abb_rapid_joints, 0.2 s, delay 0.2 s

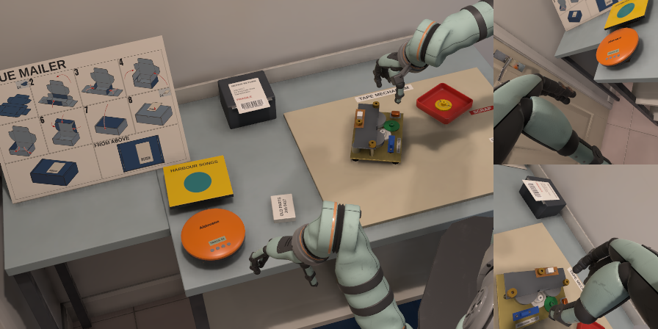R joints 0 89 -8 136 74 -97 118, 355 -403 204, 0 0 -100, 80 -60 0, 33, tips 13 8 104, 13 70 105, 5 37 62. L joints 19 -5 -19 131 43 -146 74, 392 102 193, 0 0 -100, -100 0 0, 81, tips 13 10 103, 18 -89 104, 3 -89 105. Torso joints 329. Base. Camera 83 775 1222, 33 -62 -71, -92 -40 -8
T_ROB_R: MoveAbsJ [0.3,89.2,-8.0,136.3,73.9,-96.9,118.4], vmax, fine, tool0;
T_ROB_R: g_MoveTo 32.8;
T_ROB_R: Set_thumb [12.6,8.2,104.4];
T_ROB_R: Set_index [13.0,70.4,105.5];
T_ROB_R: Set_middle [4.8,36.7,62.0];
T_ROB_L: MoveAbsJ [18.7,-5.2,-19.2,131.1,43.5,-146.4,74.1], vmax, fine, tool0;
T_ROB_L: g_MoveTo 80.6;
T_ROB_L: Set_thumb [12.8,10.3,103.3];
T_ROB_L: Set_index [17.8,-89.0,104.3];
T_ROB_L: Set_middle [3.4,-89.5,105.3];
Set_torso [329.3];
Set_base [0.0,0.0,0.0];

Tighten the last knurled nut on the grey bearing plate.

T_ROB_R: MoveAbsJ [-32.1,81.4,23.6,136.5,69.9,-81.4,89.1], vmax, fine, tool0;
T_ROB_R: g_MoveTo 32.6;
T_ROB_R: Set_thumb [12.6,8.0,104.4];
T_ROB_R: Set_index [13.0,70.6,105.5];
T_ROB_R: Set_middle [4.7,36.7,62.1];
T_ROB_L: MoveAbsJ [18.8,-5.1,-19.2,130.8,43.4,-146.1,74.1], vmax, fine, tool0;
Set_base [0.1,0.1,0.0];
